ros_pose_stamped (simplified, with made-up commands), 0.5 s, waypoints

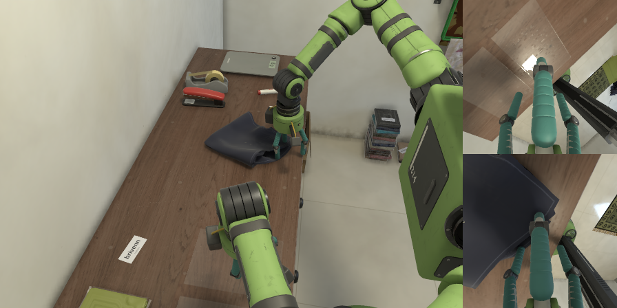R 364 -363 16, -10 -7 -99, -66 -74 12, 73. L 421 105 132, 0 -34 -94, -21 -92 33, 75. Camera 371 559 769, 13 -75 -65, -98 -18 1
right_pose: {position: {x: 0.3636, y: -0.3631, z: 0.0165}, orientation: {x: 0.933, y: -0.355, z: -0.032, w: 0.052}}
right_gripper: {position: 0.0728}
left_pose: {position: {x: 0.4206, y: 0.1047, z: 0.1317}, orientation: {x: 0.980, y: -0.102, z: 0.017, w: 0.172}}
left_gripper: {position: 0.0750}

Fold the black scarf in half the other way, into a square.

right_pose: {position: {x: 0.3695, y: -0.3579, z: 0.0123}, orientation: {x: 0.938, y: -0.340, z: -0.036, w: 0.062}}
right_gripper: {position: 0.0635}
left_pose: {position: {x: 0.4204, y: 0.1049, z: 0.1317}, orientation: {x: 0.980, y: -0.102, z: 0.017, w: 0.173}}
